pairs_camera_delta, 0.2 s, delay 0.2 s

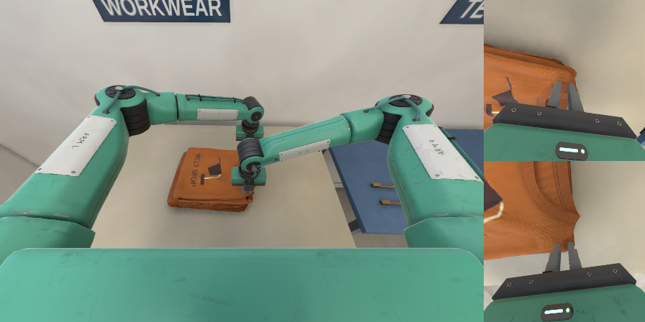R 20 110 612, -2 61 79, 100 0 2, 16. L 29 -56 739, -3 61 80, 100 2 3, 15. Base. Head 0 53. Camera 676, 0 -60 -80

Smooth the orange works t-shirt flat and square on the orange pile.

R: position x=+0 y=+12 z=+16 rotation rx=+0.4 ry=+0.6 rz=-0.5 | L: position x=-1 y=+10 z=+14 rotation rx=+0.2 ry=+0.7 rz=-0.5 | base forward=+0 left=+0 turn_left=+0.0 | head pan=+0.0 tilt=-0.1
